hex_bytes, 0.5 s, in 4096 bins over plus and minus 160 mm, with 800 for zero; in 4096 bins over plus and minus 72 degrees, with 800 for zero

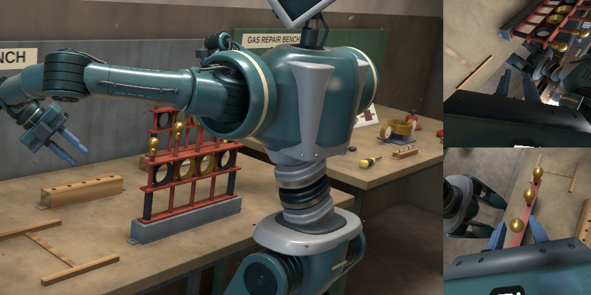R -9 380 1548, -12 82 -55, -98 0 21, 48. L -283 462 1340, 78 62 7, 62 -78 9, 26. Base. Camera 700, 3 29 96, 99 -12 0

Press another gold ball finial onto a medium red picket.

76A7C95AC80080080090D800800800800800800C2C800800800
